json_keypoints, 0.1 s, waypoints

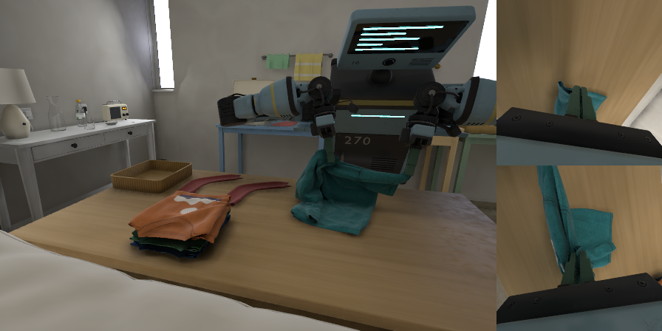R 412 -140 147, 28 22 -93, 96 -4 28, 6. L 412 70 126, 28 -16 -95, 95 -7 29, 2. Base. Camera 1256 -133 354, -92 -29 -27, -30 95 0
{"right": {"points": [378.7, -166.6, 259.2, 399.9, -139.7, 143.5, 424.5, -140.8, 150.6]}, "left": {"points": [378.8, 88.9, 240.2, 422.5, 69.3, 129.6, 401.6, 70.8, 123.3]}, "base": [0.0, 0.0, 0.000]}

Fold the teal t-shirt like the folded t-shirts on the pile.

{"right": {"points": [378.7, -163.3, 254.3, 398.6, -138.3, 138.0, 422.4, -139.1, 144.5]}, "left": {"points": [379.1, 89.2, 237.3, 421.7, 69.8, 126.3, 400.2, 71.3, 120.1]}, "base": [0.0, -0.2, 0.000]}
